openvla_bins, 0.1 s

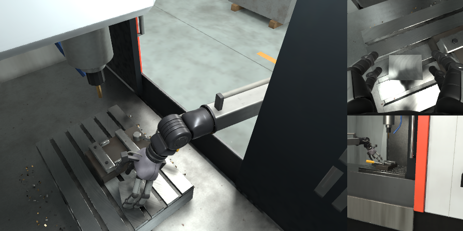R -139 214 777, -57 70 43, -31 -67 67, 103, tips 18 -60 147, 18 59 147, -18 59 147, -18 -59 147. Camera 765, 1 -70 -71

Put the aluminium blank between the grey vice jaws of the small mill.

128 131 131 130 134 123 211 128 128 128 128 128 128 128 128 128 128 128 128
